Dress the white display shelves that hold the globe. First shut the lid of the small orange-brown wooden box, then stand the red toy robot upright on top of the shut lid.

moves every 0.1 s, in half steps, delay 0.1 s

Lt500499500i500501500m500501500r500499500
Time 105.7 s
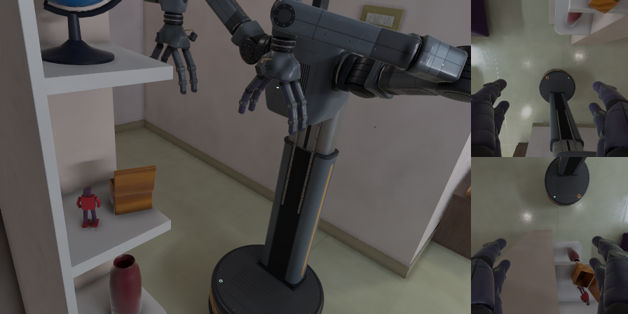C527 R451579525500600500574500433151t522413676i522587676m478587676r478413676e461501630 L529580469500600500426500567151t522588676i522412676m478412676r478588676e629533437

L493502498499502502500t500491500i500509500m500509500r500491500
L483506493495504506500t500488500i500512500m500512500r500488500
L471510488490506509500t500489500i500511500m500511500r500489500
L461512482487508512500t500492500i500511500m500511500r500489500
L451516477486508517500t500495500i500511500m500511500r500489500
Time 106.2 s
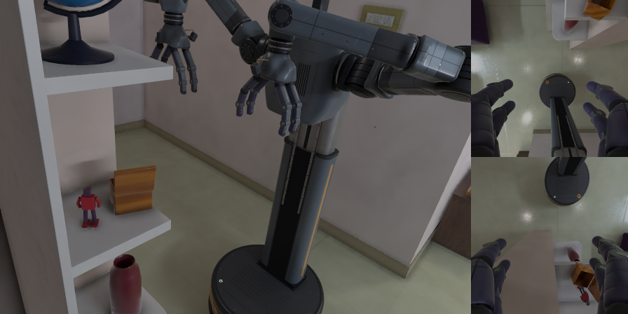C527 R451579525500600500574500433151t522413676i522587676m478587676r478413676e461501630 L523582466493600494429500571128t522574676i522426676m478426676r478574676e627532437

L446518474484510517500t500495500i500511500m500511500r500489500
L444518473483512520500t500494500i500511500m500511500r500489500
L442518474483512520500t500493500i500511500m500511500r500489500e491496498
L442518474481512520500t500492500i500511500m500511500r500489500
L442518474481512520500t500492500i500511500m500511500r500489500
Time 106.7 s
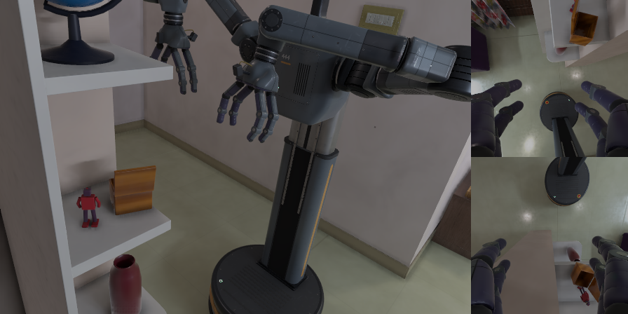C527 R451579525500600500574500433151t522413676i522587676m478587676r478413676e461501630 L508587459478596482436500577104t522565676i522442676m478442676r478558676e623532436

L442518474483512520500t500491500i500512500m500512500r500488500
L442520474484512522500t500491500i500512500m500512500r500488500
L442522474482512522500t500491500i500512500m500512500r500488500
L443520471481512520500t500491500i500512500m500512500r500488500
L444520473481512520500t500489500i500511500m500511500r500489500
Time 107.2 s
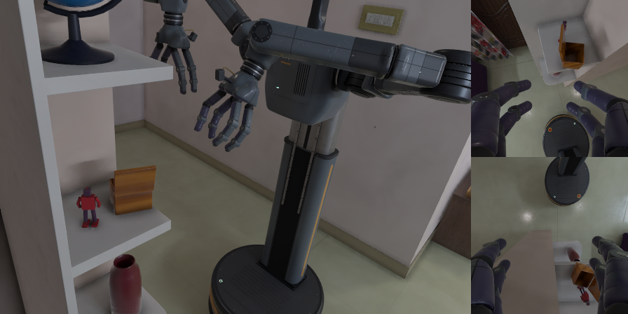C527 R451579525500600500574500433151t522413676i522587676m478587676r478413676e461501630 L491592451458586470445502584073t522551676i522459676m478459676r478541676e619534435

L442522474482512522500t500488500i500505500m500505500r500495500e489508497
L442524476483512520500t500488500i500504500m500504500r500496500
L444524475483512520500t500499499i500503499m500503499r500497499
L446526474483512520500t500493498i500514496m500514496r500485496
L449526478483512520500t500495500i500501500m500501500r500499500
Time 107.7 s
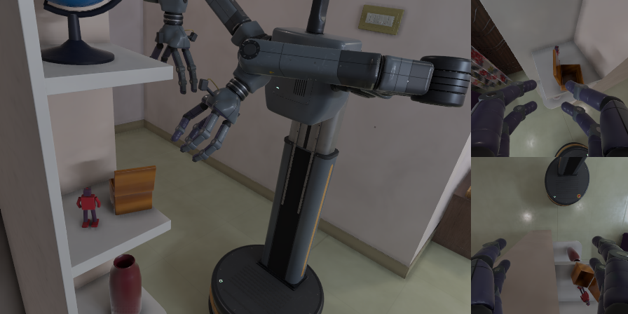C527 R450579525500600500574500433151t522413676i522587676m478587676r478413676e461501630 L473599442439570463455508589048t522538675i522470675m478470675r478530675e613538433

L456522480484510517500t500491499i500509498m500509498r500491498
L464520484488508514500t500482495i500520493m500520493r500480493
L474514489491506511500t500500501i500495501m500495501r500505501
L484510494494504508500
L491506497497504505500t500509503
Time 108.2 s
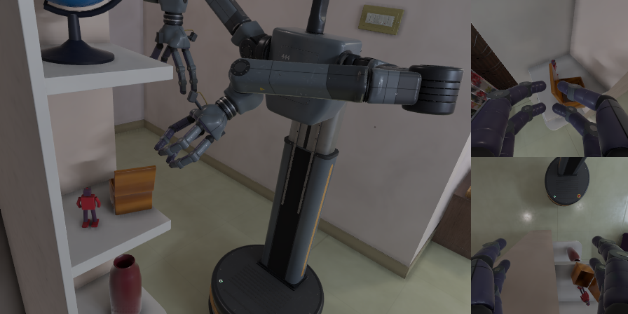C527 R450579525500600500574500433151t522413676i522587676m478587676r478413676e461501630 L463603438429559460460513591026t522526674i522480673m478480673r478520673e609542433

hold
hold
hold
L496500499t500499500i500501500m500501500r500499500
L480506496t500498499i500503499m500503499r500497499
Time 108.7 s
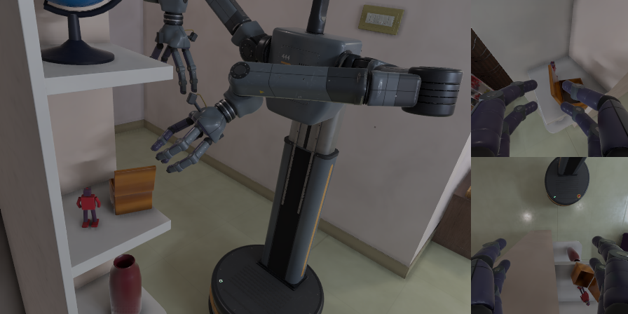C527 R451579525500600500574500433151t522413676i522587676m478587676r478413676e461501630 L463604438428557461461513591044t522532676i522468676m478468676r478531676e609542433

L462514491t500488497i500517496m500517496r500483496e463496501
L450524488t500498500i500502500m500502500r500498500
L446530487498500501500t500489497i500516495m500516495r500484495
L452524502493504498500t500503502i500495502m500495502r500505502
L462508520490508495500
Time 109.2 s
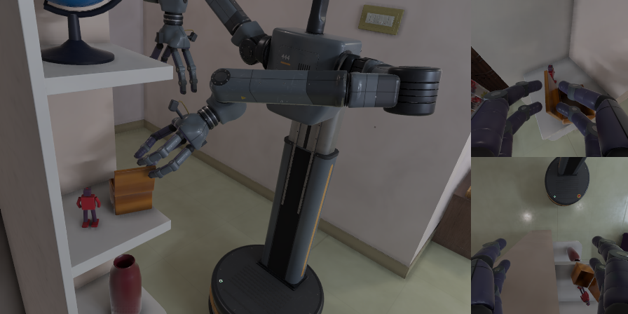C527 R450579525500600500574500433151t522413676i522587676m478587676r478413676e461501630 L451609436428557461461514591022t522522674i522481673m478480673r478519673e599543433

L471492534488510493500
L475488541485512492500
L481496535483512493500
L488508529483512493500
L494518523485512492500
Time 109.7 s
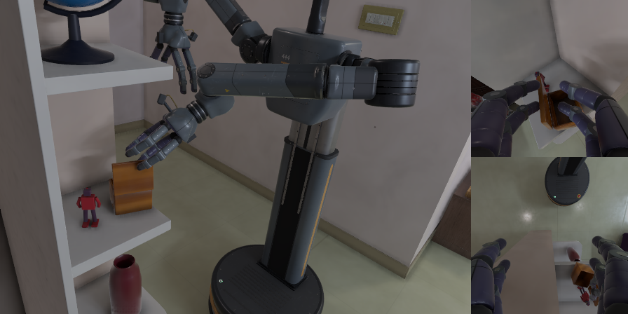C527 R451579525500600500574500433151t522413676i522587676m478587676r478413676e461501630 L443609444428557460473529592034t522527676i522474676m478473676r478526676e588541435

L499522519484514490500
L499524519483514491500e483492505
L498524520483512493500e478488509
L492524523485512492500e472494511
L491528526487510491500
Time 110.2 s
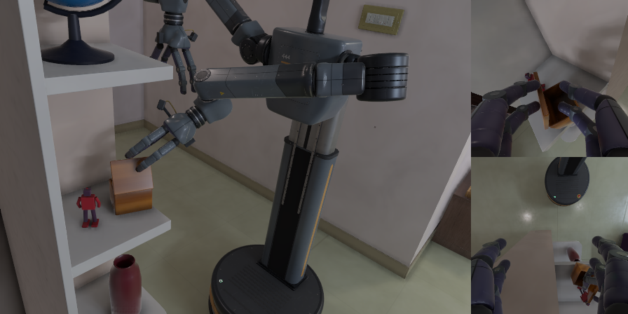C527 R451579525500600500574500433151t522413676i522587676m478587676r478413676e461500630 L442615450428556460487545588034t522527676i522473676m478473676r478526676e582539437

L496524520492508494500
L505520515494504495500
L512514513498502499500
L519510513
L520506511
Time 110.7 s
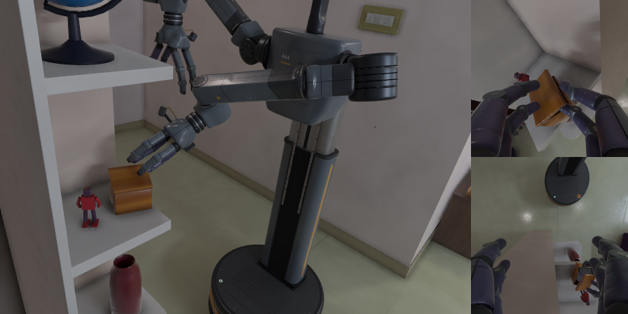C527 R450579525500600500574500433151t522413676i522587676m478587676r478413676e461501630 L443621455428557461494551586034t522527676i522473676m478473676r478527676e579540438

L520502511
L517488509502498501500
L514470504507496504500
L501456483516494510500
L489452455524492516500
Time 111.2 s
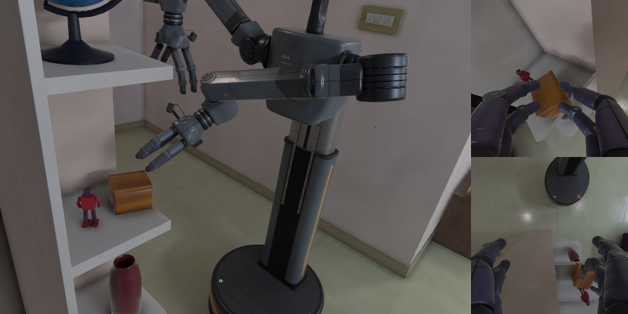C527 R450579525500600500574500433151t522413676i522587676m478587676r478413676e461501630 L447617457427557462491547588034t522527676i522473676m478473676r478527676e582540437

L480466433529492519500
L474488416531494520500e540520488
L468504409531496520500
L466514408529498520500
L467520418527500519500
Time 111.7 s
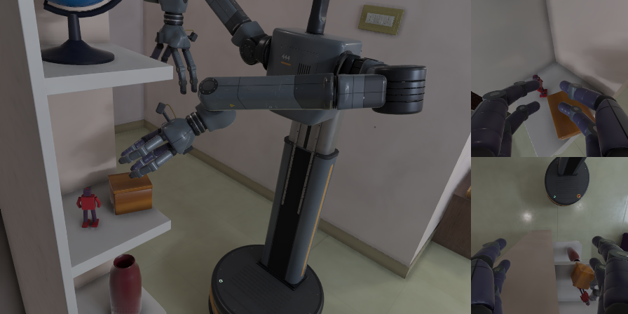C527 R451579525500600500574500433151t522413676i522587676m478587676r478413676e461501630 L440612437420553472479519596034t522527676i522473676m478473676r478527676e592544434

L470520430522500516500
L478516448517500514500e492512500
L486510467511500509500
L493504483504500505500
hold
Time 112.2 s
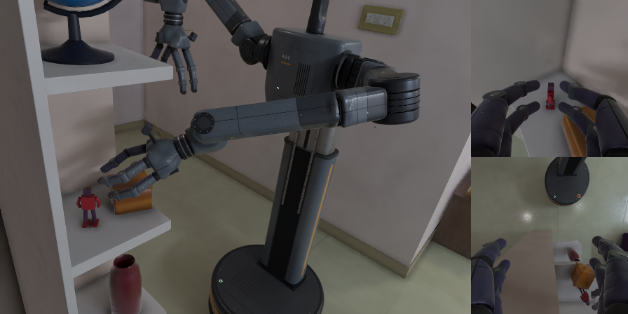C527 R450579525500600500574500433151t522413676i522587676m478587676r478413676e461501630 L433615422414547480477500597034t522527676i522473676m478473676r478527676e591549433

L500500500
hold
hold
hold
L485510500t500503500i500497500m500497500r500503500
L470518499502500499500
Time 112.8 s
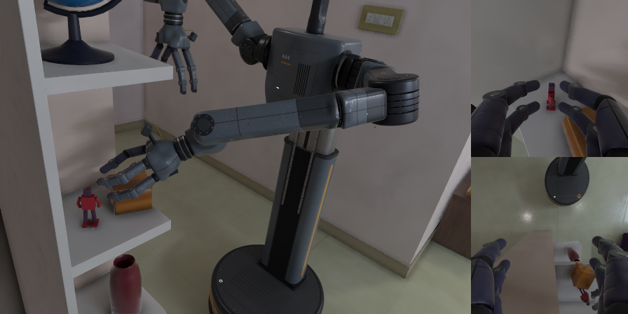C527 R451579525500600500574500433151t522413676i522587676m478587676r478413676e461501630 L433616422414547479477500597034t522527676i522473676m478473676r478527676e591550433

L459524496i500497500r500503500
L453524489
L457522490
L469518493
L479514494
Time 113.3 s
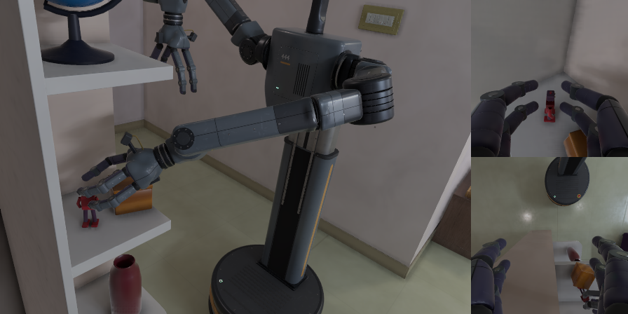C527 R450579525500600500574500433151t522413676i522587676m478587676r478413676e461501630 L422622420414547480477499597040t522530676i522470676m478470676r478530676e578552436

L486510494
L491504497
hold
hold
hold
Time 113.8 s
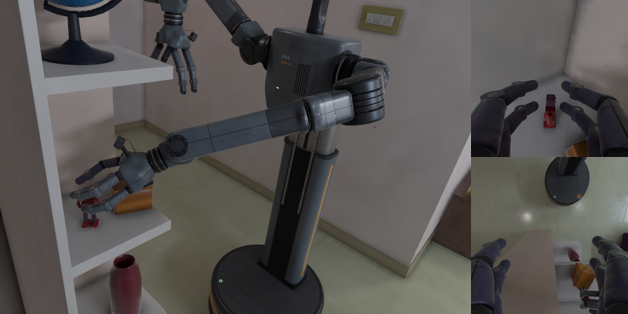C527 R450579525500600500574500433151t522413676i522587676m478587676r478413676e461501630 L419624419414547480477499597040t522530676i522470676m478470676r478530676e574553438

Lt500496500i500504500m500504500r500496500
L499500498t500488500i500512500m500512500r500488500
L498500499t500488500
Lt500488500i500512500m500512500r500488500
Lt500498499i500502499m500503499r500497499
Lt500494498i500508497m500508497r500492497
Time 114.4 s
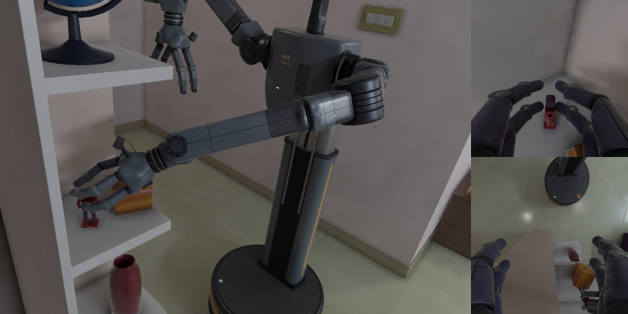C527 R450579525500600500574500433151t522413676i522587676m478587676r478413676e461501630 L418624419414547480477499597014t522516676i522483676m478482676r478518676e573553438

Lt500491496i500513495m500514494r500486494
Lt500488495i500517493m500518493r500482493
Li500512495
L500496500t500498499i500504498m500513495r500487495
L500478500500502500500t500505502i500494503m500503499r500497499e498480501
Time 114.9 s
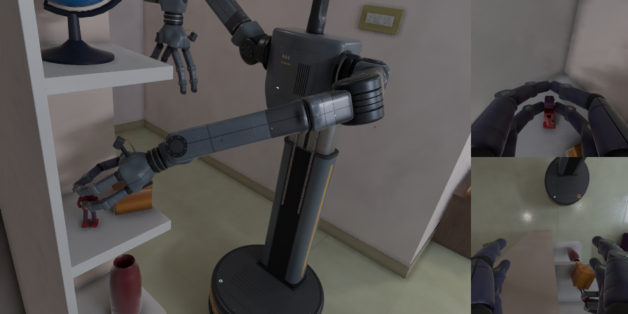C527 R450579525500600500574500433151t522413676i522587676m478587676r478413676e461501630 L418624419414547480477499597000t522508672i522493671m478484675r478516675e573553438

L502456499500504500500i500493503m500502500
L502430501500506500500t500504502
L504418505500508500500t500497499i500503499m500510497r500491497
L512414517500512500500t500492497i500512495m500517493r500484494
L525430534500516500500t500491496i500513494m500518492r500483493
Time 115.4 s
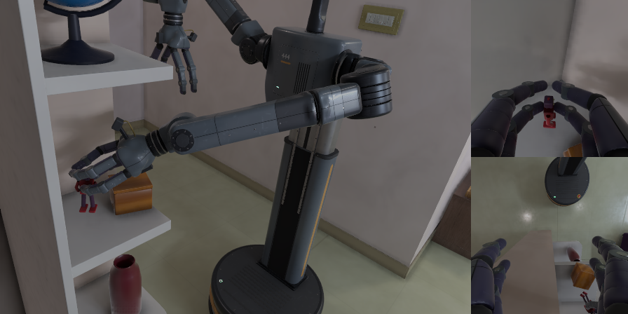C527 R450579525500600500574500433151t522413676i522587676m478587676r478413676e461500630 L418610419413547483481500598006t522512674i522487674m478483676r478516675e577549437

L539456553501520502500i500509496m500517493
L548482567501522502500t500501500i500499500m500508497r500492497
L549496571500522500500t500505502i500493502m500502499r500497499
L547500572500522500500
L541504561500522500500t500502501i500498501m500506498r500494498
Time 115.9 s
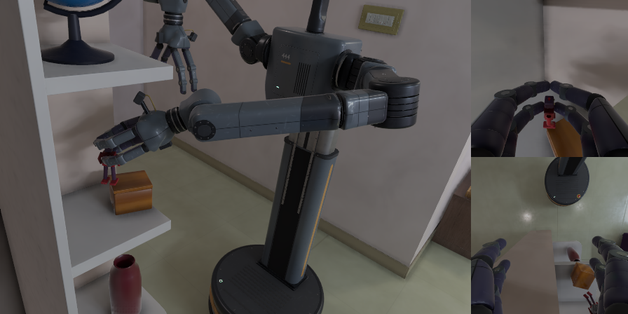C527 R451579525500600500574500433151t522413676i522587676m478587676r478413676e461500630 L429599434412547499498500600000t522510673i522491672m478484675r478516675e592552433

L531508547502518499500t500495498i500507497m500513495r500487495
L519518528502510501500t500491496i500513495m500518493r500483493
L508528514501506502500i500511496
L504526505t500498499i500504499m500513495r500487495
L501516502t500504502i500494503m500503499r500497499
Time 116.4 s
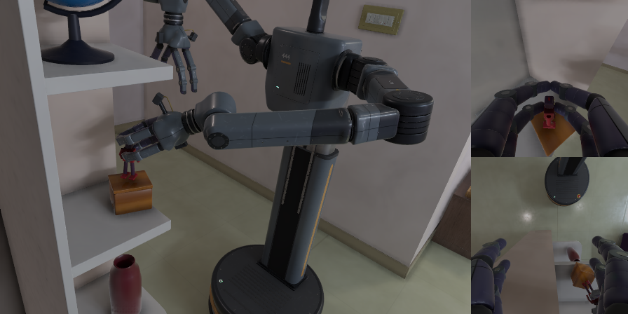C527 R451579525500600500574500433151t522413676i522587676m478587676r478413676e461500630 L436603446412547510511500599000t522508673i522493671m478484675r478516675e599559432

Lt500505502i500492503m500502499
Li500494502m500503499r500497499
Lt500498499i500503499m500510497r500491497
Lt500492497i500512495m500516494r500484494
Lt500491496i500513494m500517493r500483493
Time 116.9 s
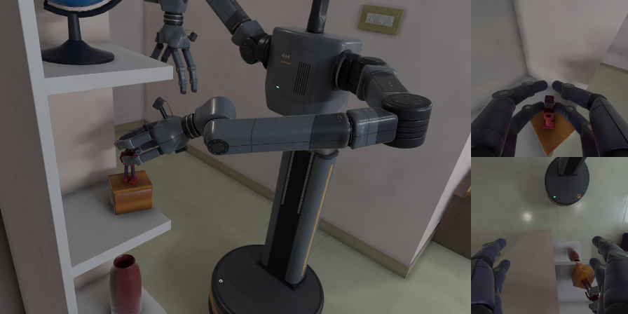C527 R451579525500600500574500433151t522413676i522587676m478587676r478413676e461500630 L436605446412547510512500599003t522511674i522489674m478484675r478516675e599561432

hold
Lt500501500i500499500m500509497r500491497
Lt500506502i500492503m500502499r500498499
hold
Lt500502501i500496501m500505498r500495498
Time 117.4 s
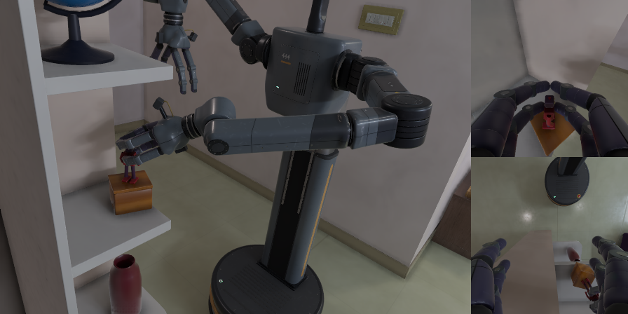C527 R451579525500600500574500433151t522413676i522587676m478587676r478413676e461500630 L436605446412547510512500599005t522513674i522488674m478483675r478517675e599561432

Lt500495498i500507497m500512495r500488495
L500500500t500490496i500514494m500517493r500482493
Li500512495r500483493
Lt500498499i500505498m500514495r500486495
L502500499t500512502i500489502m500498499r500502499
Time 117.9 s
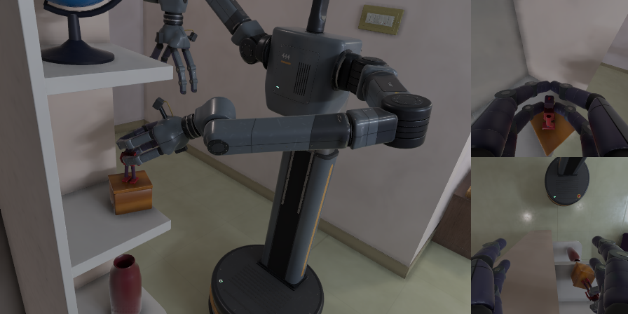C527 R450579525500600500574500433151t522413676i522587676m478587676r478413676e461500630 L436605446412547510512500599000t522508673i522493672m478484675r478515675e599561432

L504500499t500525503i500469504m500479501r500521501
Lt500533503i500462504m500471501r500529501
Lt500526501i500471502m500473501r500527501
Lm500486500r500515500
L508498500t500505500i500495500r500505500
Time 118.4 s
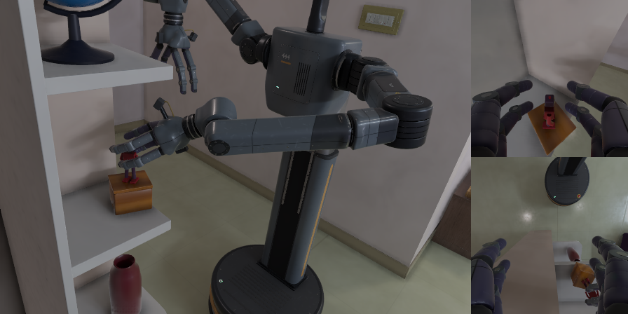C527 R451579525500600500574500433151t522413676i522587676m478587676r478413676e461500630 L437605446412547510512500599068t522544676i522456676m478456676r478544676e600561432

L527494498e522488497
L543488495
L556484493
L569486494
L579484493
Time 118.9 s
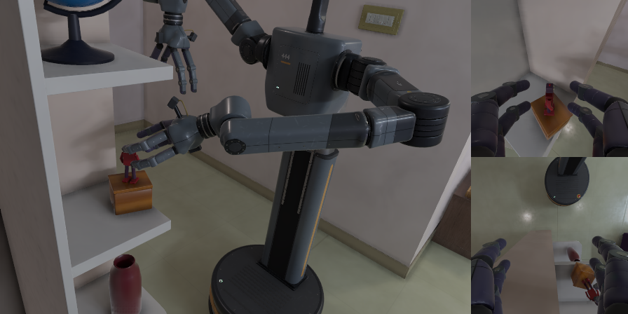C527 R450579525500600500574500433151t522413676i522587676m478587676r478413676e461500630 L449602444412547510511500599071t522545676i522455676m478455676r478545676e613559432

L583486492
L575488492
L561488494
L543492495
L524496497
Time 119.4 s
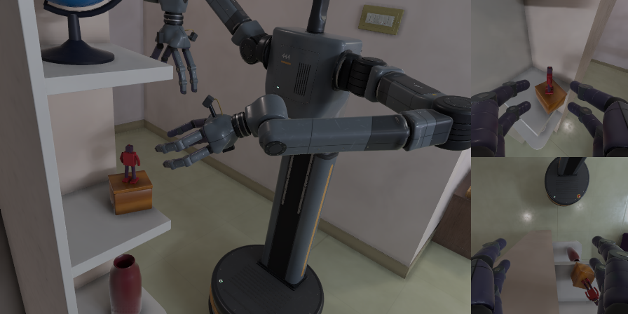C527 R451579525500600500574500433151t522413676i522587676m478587676r478413676e461500630 L467599442412547510511500599071t522545676i522455676m478455676r478545676e630559434

hold
hold
hold
hold
hold
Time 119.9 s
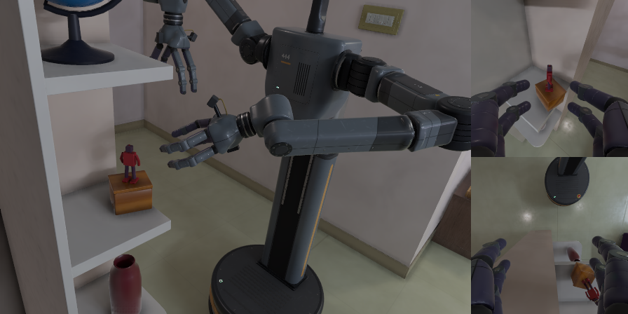C527 R450579525500600500574500433151t522413676i522587676m478587676r478413676e461500630 L469599442412547510512500599071t522545676i522455676m478455676r478545676e633560435

hold
hold
hold
hold
hold
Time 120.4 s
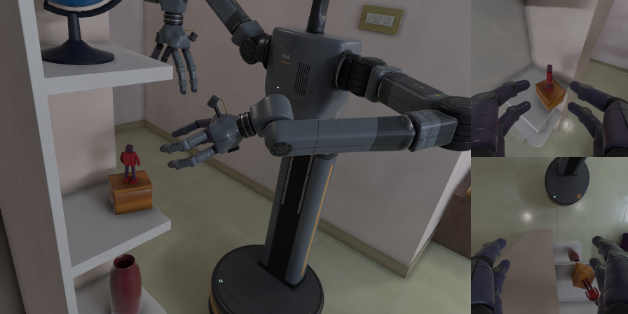C527 R450579525500600500574500433151t522413676i522587676m478587676r478413676e461500630 L469599442412547510512500599071t522545676i522455676m478455676r478545676e633560435

hold
hold
hold
hold
hold
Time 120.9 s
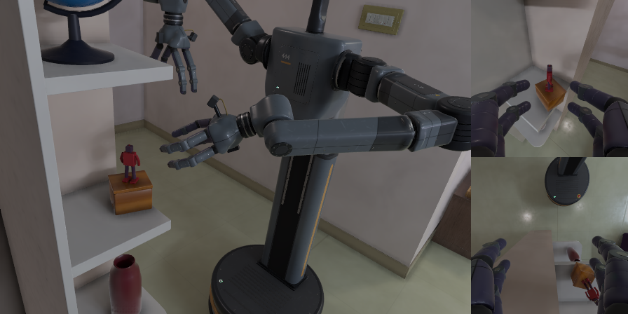C527 R450579525500600500574500433151t522413676i522587676m478587676r478413676e461500630 L469599442412547510512500599071t522545676i522455676m478455676r478545676e633560435

done
